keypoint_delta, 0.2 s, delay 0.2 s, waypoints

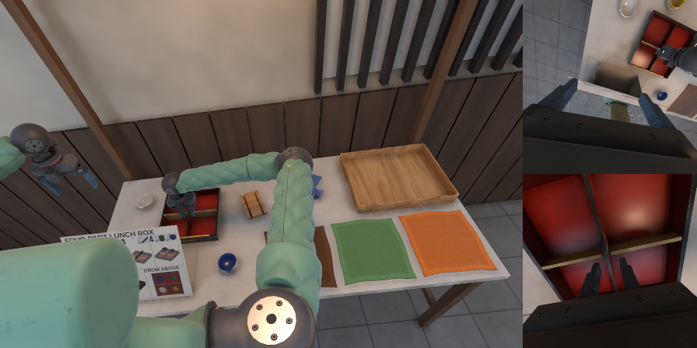R -432 1016 709, 0 100 -1, 100 0 5, 34. L -675 648 582, 0 100 0, 99 0 16, 110. Base. Camera 1878, -8 74 67, 99 10 0

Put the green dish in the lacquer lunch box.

R553456537485501504513501505 L500500500500500499500500499 B500500500
